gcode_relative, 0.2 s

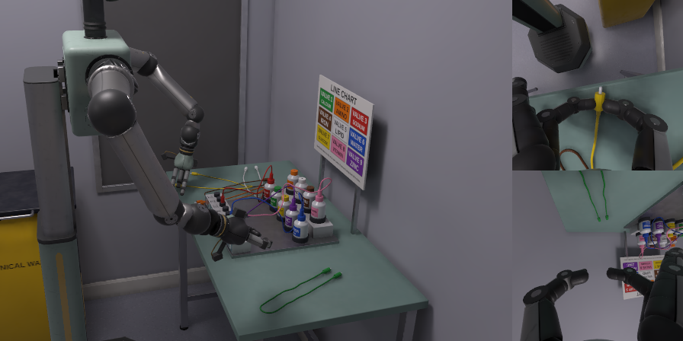R 422 -505 228, 86 20 -47, -23 97 -1, 24, tips 0 -22 129, 23 99 132, 0 20 131, -23 102 129. L 361 353 12, -24 -6 -97, 30 95 -13, 7, tips 0 15 128, 23 -99 132, 0 -9 129, -23 -99 132. Base. Camera -59 -1771 993, 31 87 -39, 95 -32 3

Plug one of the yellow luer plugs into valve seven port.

T1 G91 G1 X0.0 Y0.0 Z0.0 A0.0 B0.0 C0.0 S23.8
T2 G91 G1 X-0.2 Y-0.2 Z15.9 A0.0 B0.0 C0.0 S0.0
T2 M100 (thumb) 0.0 -0.5 0.7
T2 M100 (index) 0.0 3.4 3.1
T2 M100 (middle) 0.0 -1.2 2.5
T2 M100 (ring) 0.0 3.3 2.9
